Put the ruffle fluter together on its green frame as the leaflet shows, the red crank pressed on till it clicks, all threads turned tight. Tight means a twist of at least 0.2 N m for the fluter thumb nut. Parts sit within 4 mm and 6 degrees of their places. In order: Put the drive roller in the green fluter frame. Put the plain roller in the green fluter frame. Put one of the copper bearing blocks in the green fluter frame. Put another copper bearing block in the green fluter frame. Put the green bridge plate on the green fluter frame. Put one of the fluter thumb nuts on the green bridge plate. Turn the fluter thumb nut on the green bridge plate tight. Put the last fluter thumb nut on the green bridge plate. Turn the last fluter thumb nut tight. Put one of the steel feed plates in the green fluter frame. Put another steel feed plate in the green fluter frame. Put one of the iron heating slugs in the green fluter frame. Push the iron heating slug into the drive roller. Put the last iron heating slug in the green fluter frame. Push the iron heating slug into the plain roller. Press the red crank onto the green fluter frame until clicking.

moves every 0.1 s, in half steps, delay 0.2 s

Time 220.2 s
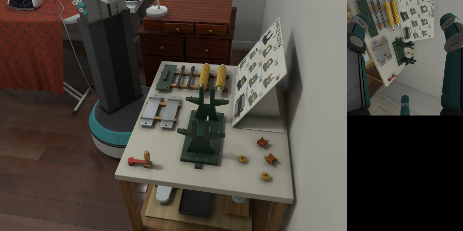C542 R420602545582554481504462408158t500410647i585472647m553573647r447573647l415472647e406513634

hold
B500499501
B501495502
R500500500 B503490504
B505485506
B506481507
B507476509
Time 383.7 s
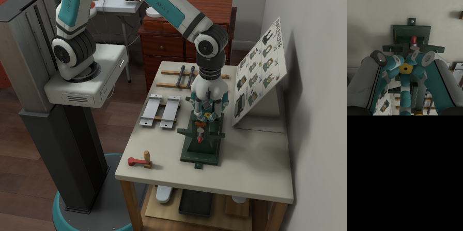C542 R519659432499600500464500593022t500483646i516494646m512516646r489517646l483494646e440548475

R500498500498602499500
R500498500500604500500t500511494i483508489r509485490
R500498500501604498500
R500498500501602498500
R501498498500602500500
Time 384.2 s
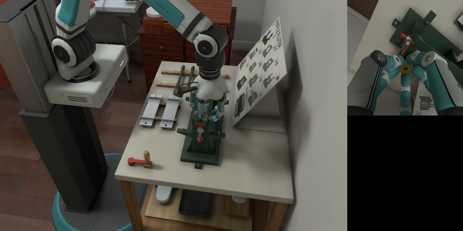C542 R519659432500600499558501581021t500483646i517494646m512516646r489516646l483494646e440548475

R501498498500602500500i483509489r508485491
R501498498499602497500
R501498498499602497500
R501498498501602498500
R501498496500602500500
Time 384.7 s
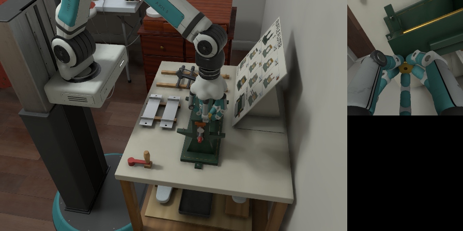C542 R519659432500600499600500497021t500483646i517494646m512516646r489516646l483494646e440548475

R501498496500602500500
R501498496499602497500i483510489r508485491l517507490
R501498496499602497500
R499498496500602500500
R499498496500604500500
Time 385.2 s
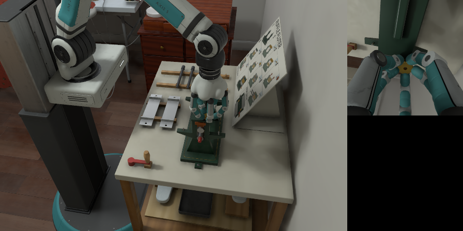C542 R519659432500600500544500410021t500483646i517494646m511516646r488515646l483493646e440548475

R499498496499604497500
R499498496499602497500
R498498495500602500500m490486491r509486491l517508489
R498498495500602500500
R497498497498602499500
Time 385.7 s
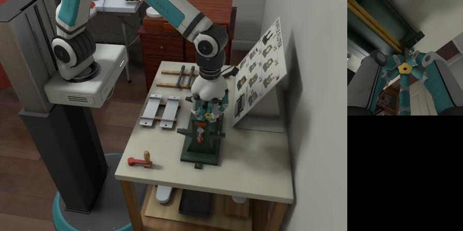C542 R519659432500600500458500409021t500483646i516494646m511516646r488515646l483493646e440548475

R497498497498602499500
R497498497501602498500t500510494i486508491m491488492r508488492l515507491
R497498497501602498500t500504498i494503497m496495497r503495497l506503497
R497498497500602500500t500499500i500499500m500499500r500499500l500499500
R496498499500572500500i501500500m501500500r500500499
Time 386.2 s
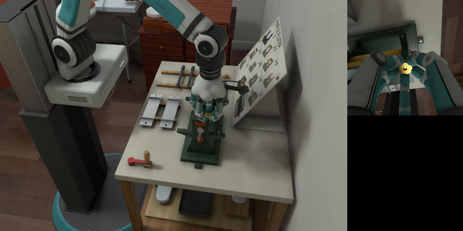C542 R519659432500600500400500495022t500483646i516494646m511516646r487516646l482493646e440548475

R496498499500528500500t500499500i501500500r500500499l500500499
Rt500499500i501501500m500501500l500500499
Rt500498500i502500500m501502500r499501500l498500500
Rt500494500i506498500m503505500r497505501l495499500
Ri506498500m503504500r496506501l494499500
Rr498504500l496499500
